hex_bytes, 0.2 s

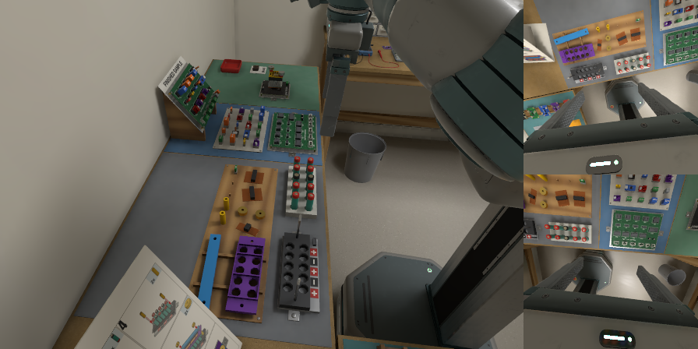R 214 399 864, 0 100 0, 17 0 98, 128. L 137 316 546, 0 100 0, 17 0 98, 128. Base. Camera 669, 2 67 75, 100 -3 0

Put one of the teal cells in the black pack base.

8267FF8118008008000008298008128008008000007F9803800
